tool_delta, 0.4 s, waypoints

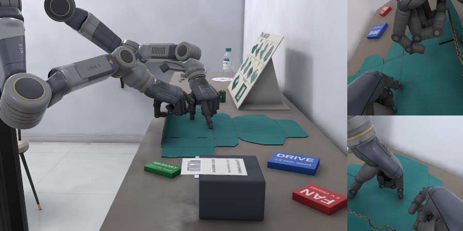R 1 293 1078, 17 93 31, 99 -15 -8, 28, tips 15 17 106, 16 78 107, 6 43 74, -10 40 66, -22 39 59. L 84 330 1149, 0 100 1, -44 -1 90, 72, tips 16 12 123, 15 -107 123, 6 -43 74, -10 -40 66, -22 -39 60. Base. Camera 342, 0 26 97, 100 1 0

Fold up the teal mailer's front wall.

R504471500496485481501t499499500i500500500m500500500r500500500l500500500 L504503514498501502485t501495501i504511504m500500500r500500500l501501501 B500500500
